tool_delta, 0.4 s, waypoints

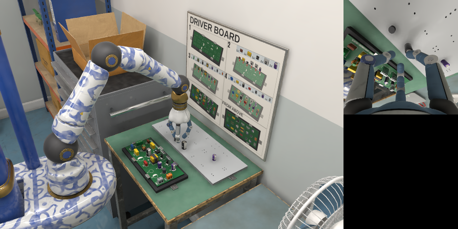R 27 813 1072, -1 100 -1, 78 0 -62, 29, tips 0 -22 146, 19 11 147, -20 11 147. Base. Camera 879, 0 55 84, 100 1 0

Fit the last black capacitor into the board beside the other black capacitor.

R516517510499501497501t500500500i500500500m500500499 B500500500
